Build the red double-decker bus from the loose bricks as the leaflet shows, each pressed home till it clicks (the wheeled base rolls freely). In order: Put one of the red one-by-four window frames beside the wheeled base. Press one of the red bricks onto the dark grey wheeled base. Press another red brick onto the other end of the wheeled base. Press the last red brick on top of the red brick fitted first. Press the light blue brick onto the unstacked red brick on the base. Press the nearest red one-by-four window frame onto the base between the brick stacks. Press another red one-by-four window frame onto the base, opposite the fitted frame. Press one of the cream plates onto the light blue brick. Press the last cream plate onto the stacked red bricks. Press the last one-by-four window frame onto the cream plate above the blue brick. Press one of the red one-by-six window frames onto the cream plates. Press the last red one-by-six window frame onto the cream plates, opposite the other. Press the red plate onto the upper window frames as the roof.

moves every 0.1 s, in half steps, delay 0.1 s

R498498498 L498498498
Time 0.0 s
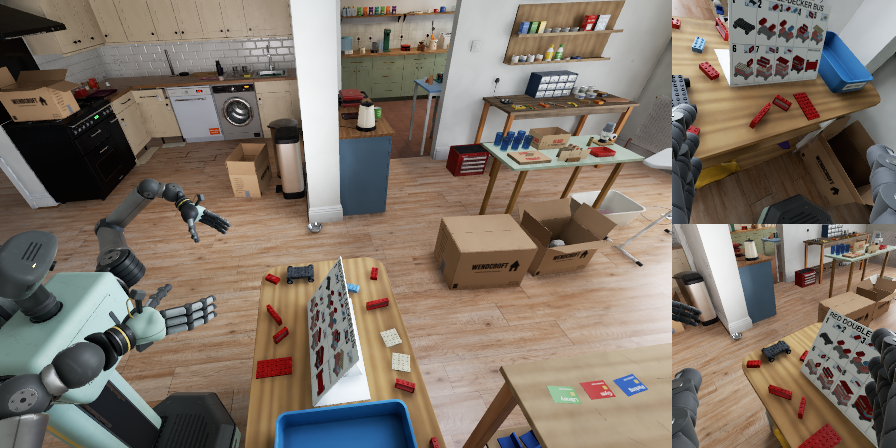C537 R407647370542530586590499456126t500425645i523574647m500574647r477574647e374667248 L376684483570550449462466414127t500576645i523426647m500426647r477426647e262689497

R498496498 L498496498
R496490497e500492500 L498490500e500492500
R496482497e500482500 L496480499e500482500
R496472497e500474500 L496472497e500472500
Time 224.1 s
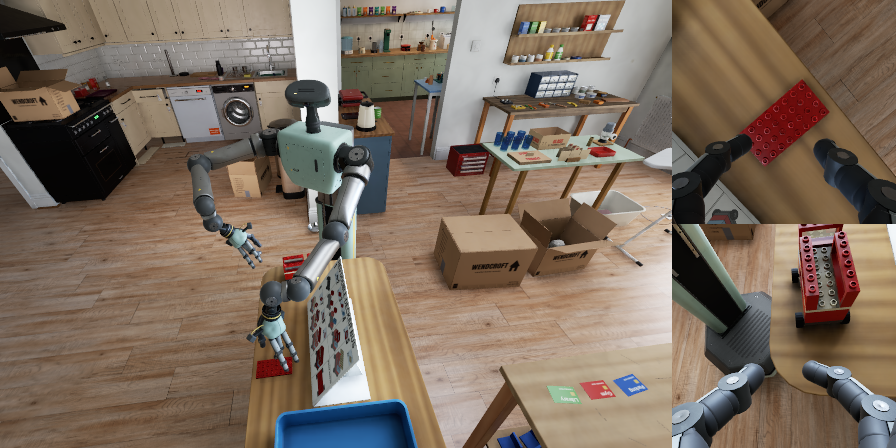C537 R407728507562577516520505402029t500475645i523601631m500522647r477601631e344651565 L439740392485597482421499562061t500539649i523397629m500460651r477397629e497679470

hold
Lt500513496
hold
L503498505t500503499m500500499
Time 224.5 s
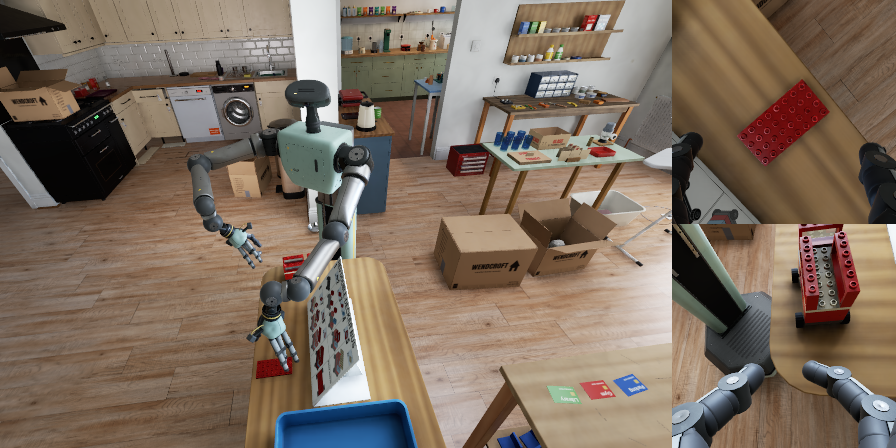C537 R407728507562577516520505402029t500475645i523601631m500522647r477601631e344651565 L439740392485597482421499562127t500571647i523397629m500428647r477397629e497679470

L503512505t500497499m500504500
L501532504t500493500m500508500
L501554504t500490499m500510500
L501568504498500500500t500489500m500511500
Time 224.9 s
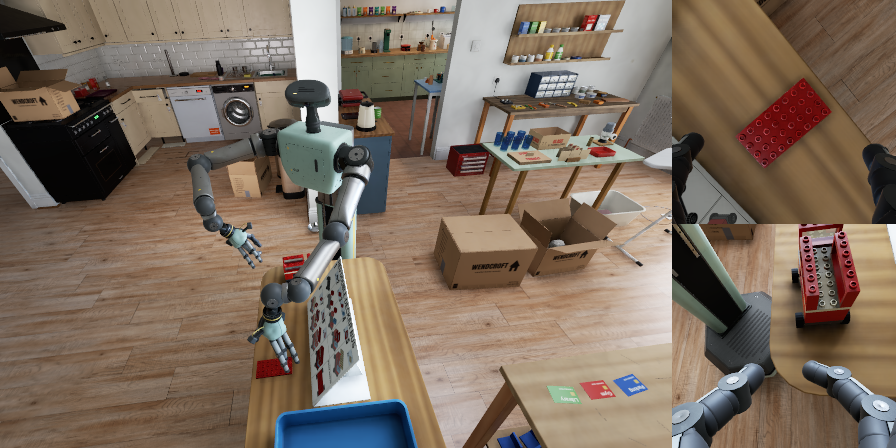C537 R407728507562577516520505402029t500475645i523601631m500522647r477601631e344651565 L440743392485597482421499562123t500571645i523397629m500431647r477397629e498680471

L501576504t500491500m500511500
L499578504t500493500m500511500
L500562502t500494500m500511500
L502546502t500494500m500511500
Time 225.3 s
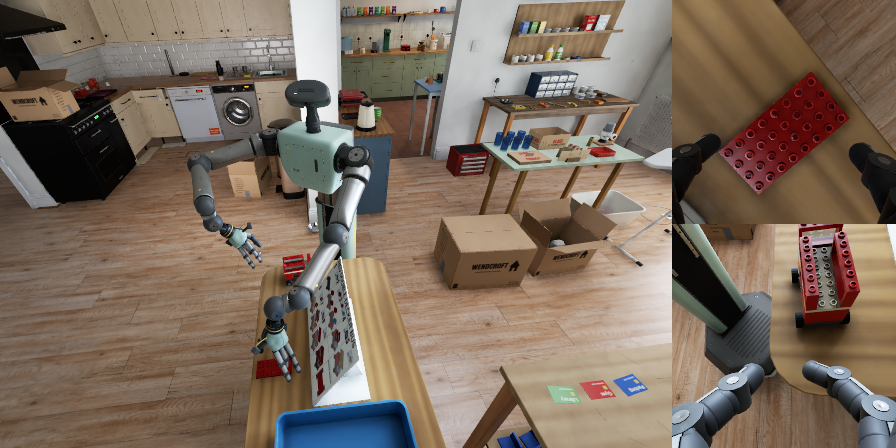C537 R407728507562577516519505402029t500475645i523601631m500522647r477601631e344651565 L440758392486597482421500562101t500561646i523397629m500443647r477397629e497683472

L504524503t500493500m500511496
Lt500492499m500512491
Lt500491499m500511487
Lt500491499m500511487
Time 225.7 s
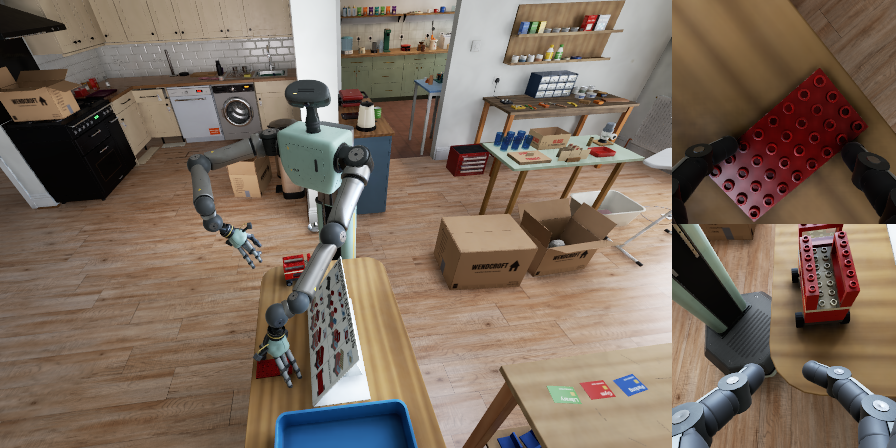C537 R407728507562577516520505402029t500475645i523601631m500522647r477601631e344651565 L440767392485597481421500562078t500554646i523397629m500459643r477397629e495682472

Lt500491496m500510492
Lt500491493m500509496
Lt500491490m500503499
Lt500490487m500504499
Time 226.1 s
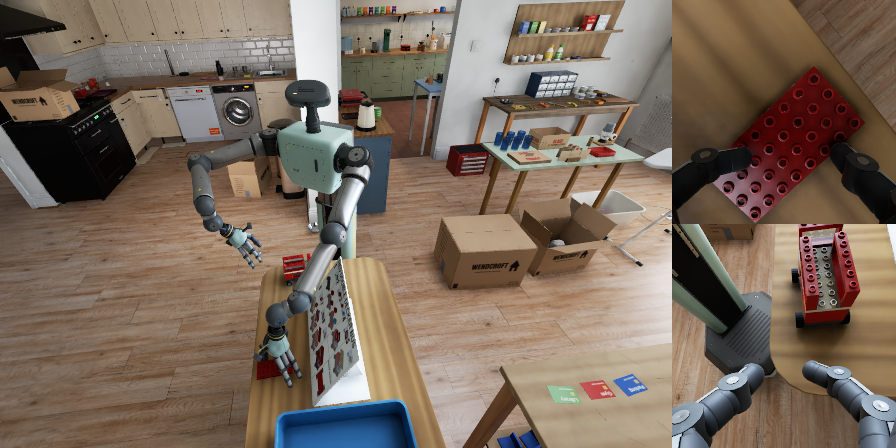C537 R407728507562577516519505402029t500475645i523601631m500522647r477601631e344651565 L440767392485597481421500562055t500544642i523397629m500471631r477397629e495682472

Lt500490490
Lt500491493
Lt500493498
Lt500497502i500503503m500512495r500503503
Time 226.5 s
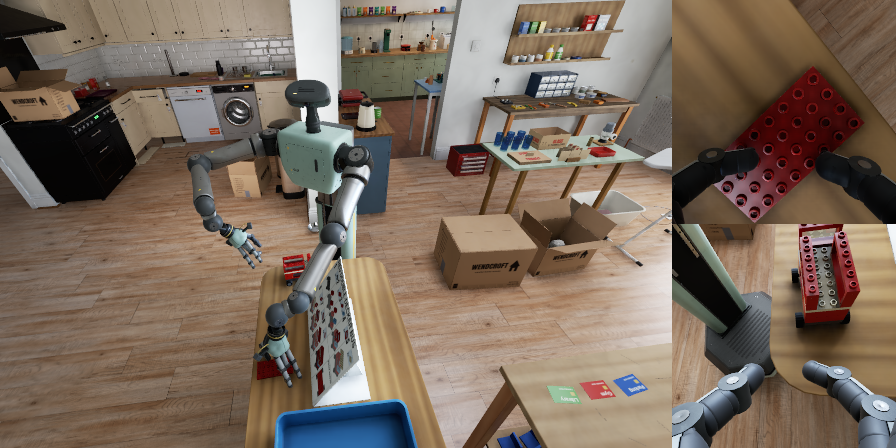C537 R407728507562577516520505402029t500475645i523601631m500522647r477601631e344651565 L440767392485597481421500562038t500530629i523397629m500475630r477397629e495682472

Lt500505502i500501500m500501500r500500501
L503498505500498502500t500502500m500498501
L504504503498494502500t500498499i500499499
L504510501495490503500m500497501r500499499
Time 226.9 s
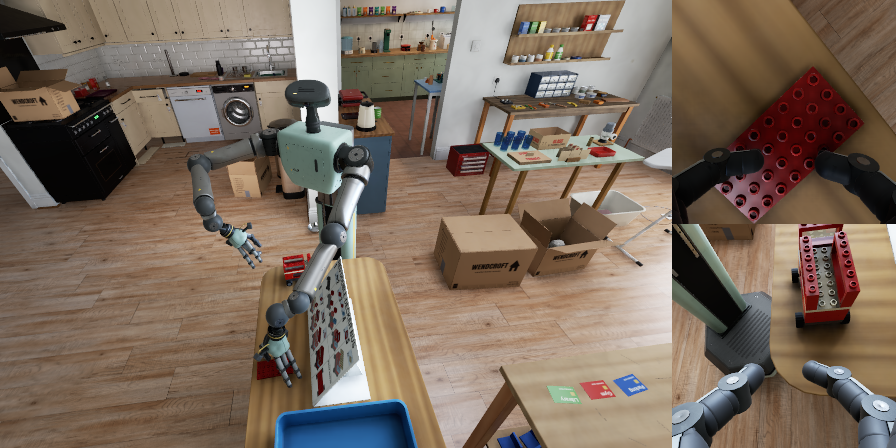C537 R407728507562577516520505402029t500475645i523601631m500522647r477601631e344651565 L440767392485597481421500561037t500531630i523401632m500477630r477398630e495682473

L502510502t500496499i500497498
L503508505i500497497
Li500498498
hold
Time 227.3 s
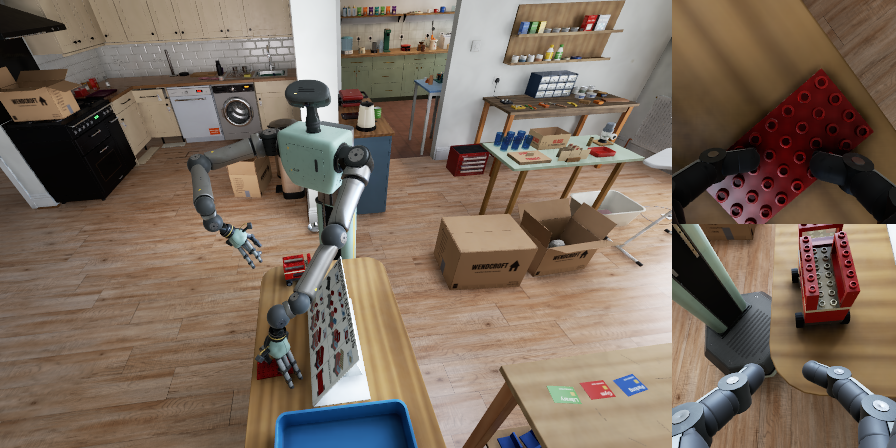C537 R407728507562577516520505402029t500475645i523601631m500522647r477601631e344651565 L440769392485596478418500558034t500527629i523399630m500476630r477399630e496685474

hold
L504500503t500498500m500502500
L504502503502498498500t500495500m500505500
hold
L501500506500500500500m500505500
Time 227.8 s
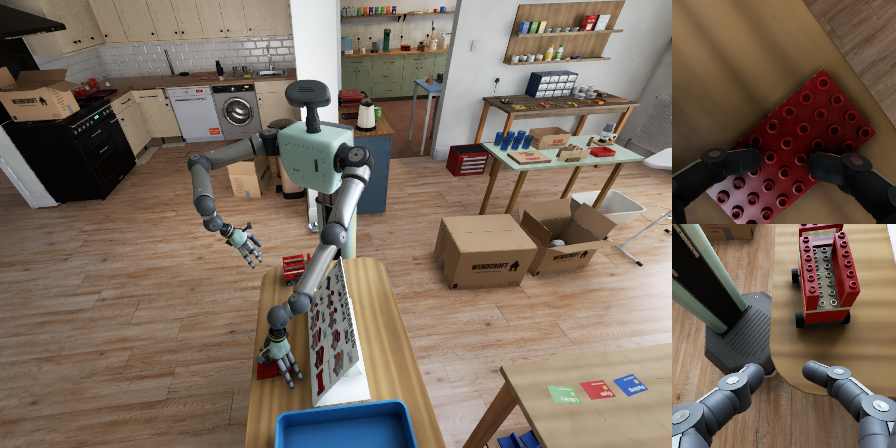C537 R408728507562577516519505402029t500475645i523601631m500522647r477601631e344651565 L440770391485597479418500557031t500525629i523398629m500477630r477399630e495683473

Lt500497500m500505500
R502498502 L505500505t500502500m500502499r500499499
Lt500500499i500504503m500505497r500501501
Lt500499499i500506505m500505497r500505504
